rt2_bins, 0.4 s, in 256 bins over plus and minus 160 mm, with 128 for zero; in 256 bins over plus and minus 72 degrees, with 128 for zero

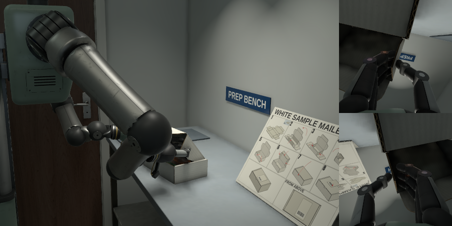R 497 -96 1004, 90 41 -14, -39 91 11, 11, tips 0 -17 145, 23 11 146, 0 12 147, -23 13 147. L 471 111 1005, 99 -10 -14, 8 99 -14, 0, tips 0 8 144, 23 -6 146, 0 -7 147, -23 -8 147. Base. Camera -32 -1188 1391, 39 90 -21, 92 -40 0

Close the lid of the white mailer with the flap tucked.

0 127 128 128 128 128 128 200 128 128 128 128 130 128 128 130 128 128 130 128 128 128 128 128 128 128 255 128 128 128 128 128 128 128 128 128 128 128 128 128 128 128
